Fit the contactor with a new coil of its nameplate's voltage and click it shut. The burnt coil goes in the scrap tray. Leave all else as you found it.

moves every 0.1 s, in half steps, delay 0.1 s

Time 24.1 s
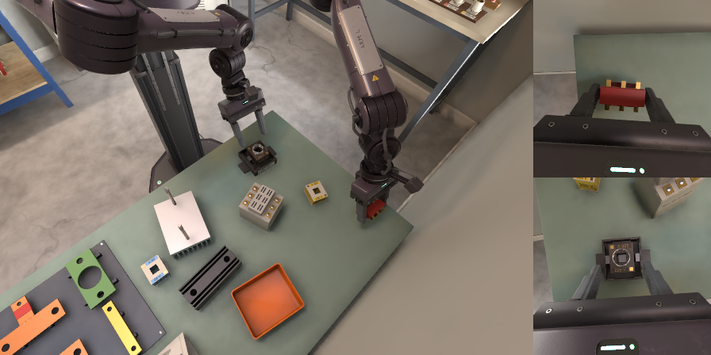C561 R496652369529588463421500439062e443554340 L573660318522593469419500441066e532565404

R504518493 L495526503
R506522490 L497530503
R506522490 L496524501
R504522491 L497518503
R502520493500500500477 L495512505500502500520
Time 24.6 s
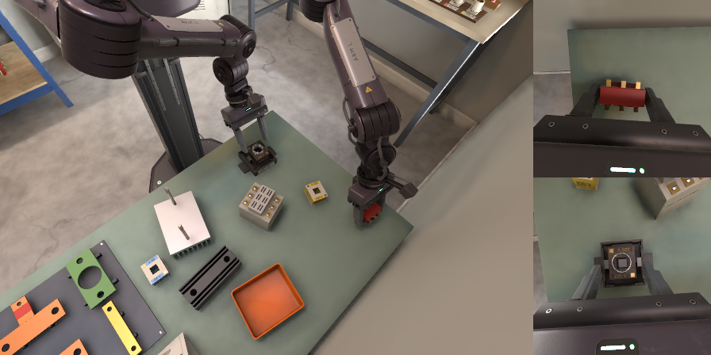C561 R498658366529588463421500439062e443558340 L573668318522593469419499441066e527571401

R502516493 L495504505
R501512496 L495500503
hold
R498500500
hold
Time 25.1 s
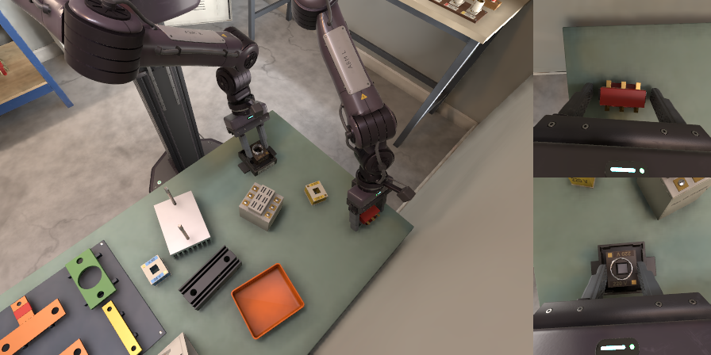C561 R499661365528588463421500439044e443559340 L573669318522593469419499442086e525572400

hold
R498498500500500500495
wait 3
L494496508
R499498502 L494494510
hold
hold
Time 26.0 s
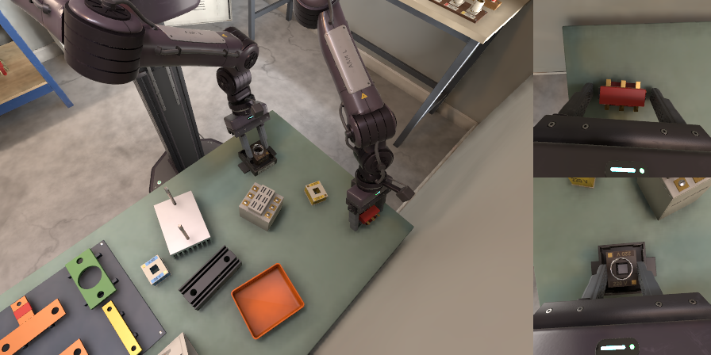C561 R499661365528588463421500439044e443559340 L573669318522593469419499442086e526572401

hold
R496478501 L493488506
R496458501e499470494 L492480508
R498446500e496468493 L494474508
R498440499e493466487 L492474508500500500476
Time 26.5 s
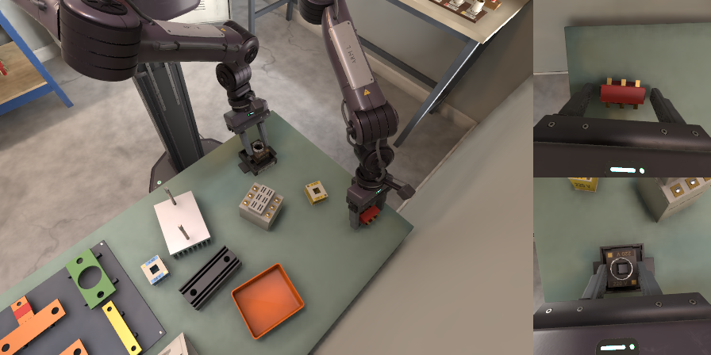C561 R499656365528588463421500439044e443554339 L573667319522593469419499442086e530568403

R498426490e490452486 L486470512
R499416478e486428487 L481466515500502500500
R501428446e469434473 L481464517
R504450417e453456460 L479466515500502500500
R506470398e446474456 L467478518502506500500
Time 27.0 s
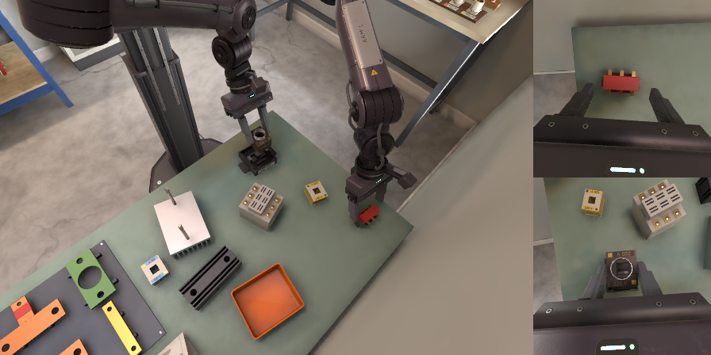C561 R500638359528588462421500439044e439541335 L570660322521593469418499442076e537563409

R506482391 L456492523502508501500
R506490391e449504461 L455496525502508501500
R507494393e455508468 L455496525500510500500
R505500394e465510476 L455496527500510500500
R505504394498502499500e471508482 L456498529502510501500
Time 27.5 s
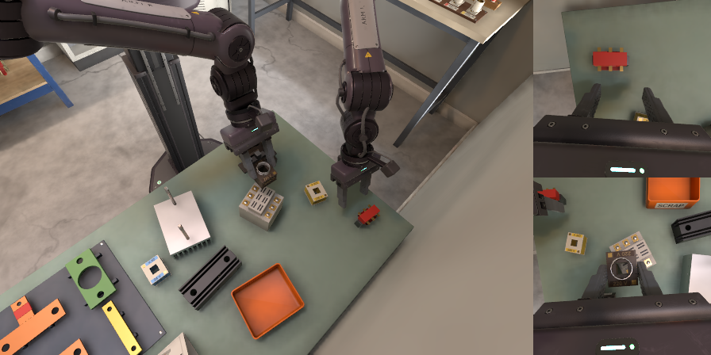C561 R503634326528589463421500439044e422538323 L559657328519593468414500449062e543558419

R505510394 L455496525502508501500
R507514393 L454496524500508502500
R507520395500500500500 L458496523500508500500
R506524398 L460498522502508500500
R506530400 L461498524502508501500
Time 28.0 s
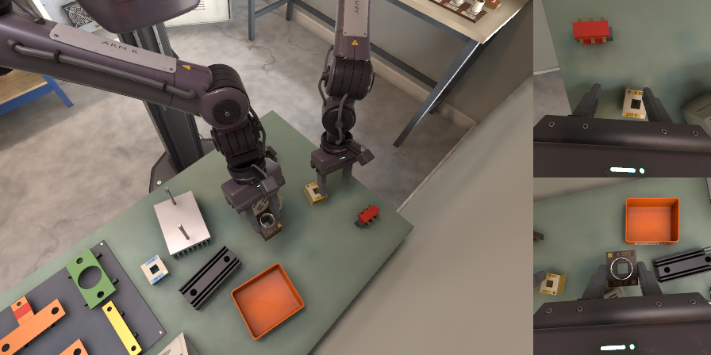C561 R505638296528588462420499440044e419543321 L547656335516593468410500456062e546557424

R505536402 L462498522500508502500
R504540408 L471498517500506500500
R505540419 L479498513502504500500
R504532439 L484498510502504500500
R503522462 L484498510
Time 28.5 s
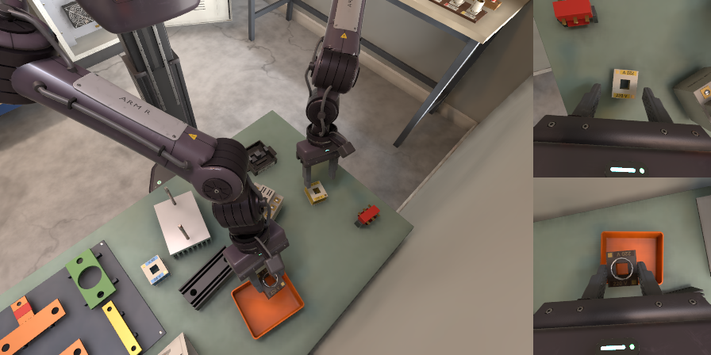C561 R507648272528588462420499440044e424553323 L540656339513594468408500461062e547557427

R501508485
hold
R495496503
L496498501
hold
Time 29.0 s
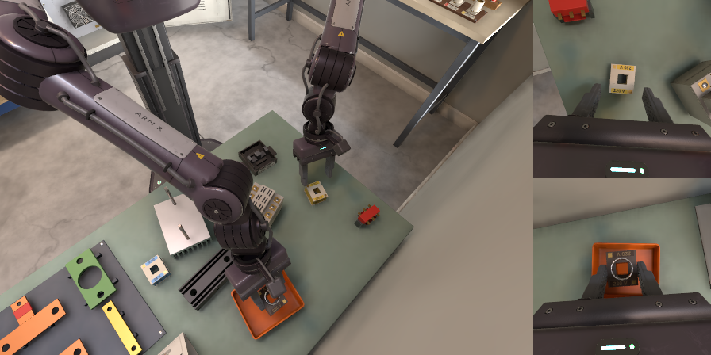C561 R508651267528588462420499440044e428557326 L538656340513594468407500462062e547557427

hold
L500498500
R495498505 L501500498
hold
hold
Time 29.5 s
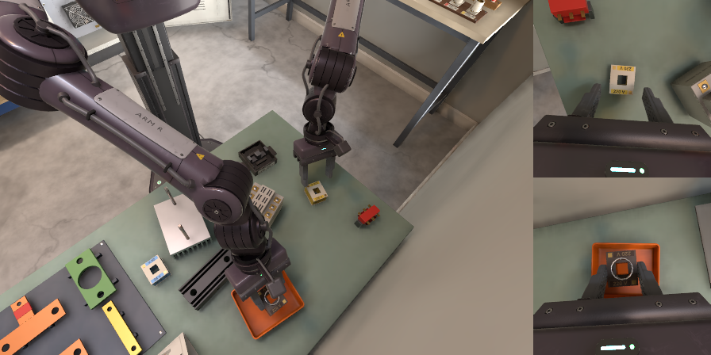C561 R508652267528588462420499440044e428557326 L539656339513594468407500462062e547557427

hold
R495516503 L500508498
R492536502 L501520494
R492546502 L502526491
R494544501 L503524489
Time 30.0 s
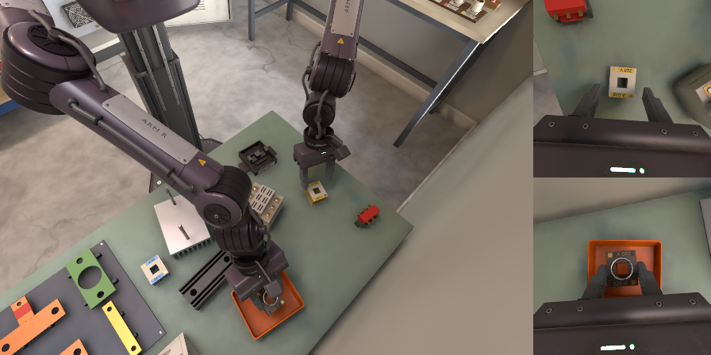C561 R507657267528588462420499440044e428561327 L539660338513594468407500462062e546558425

R495534503 L502522493
R493520504500500500514 L501520494500500500477
R493508504 L499516496
L500512498e492504485
R495496503 L500506498
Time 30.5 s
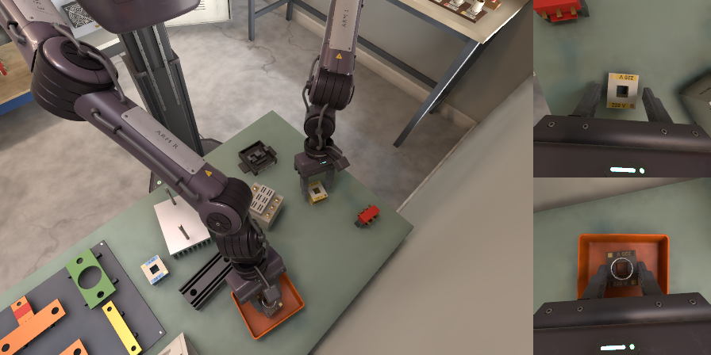C561 R507665266528588462420499440044e431568331 L540666336513594468407500462057e544562422

hold
hold
hold
L497498503500498500495
hold
hold
